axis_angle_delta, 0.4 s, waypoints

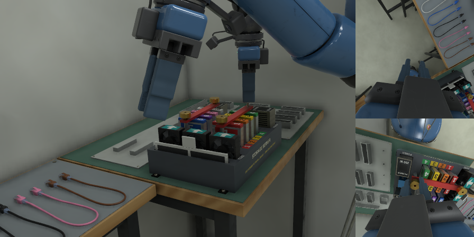R 380 46 141, 1 0 -100, -40 92 0, 24. L 321 504 238, 22 26 -94, 77 -64 -1, 25. Base. Camera 48 850 352, 54 -79 -29, -84 -55 -7

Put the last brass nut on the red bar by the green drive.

right position: 0.2 0.3 0.0; rotation: -0.35 0.56 -0.75 0.8; gripper: 1.9
left position: 0.0 0.0 0.0
base: 0.0 0.0 0.0
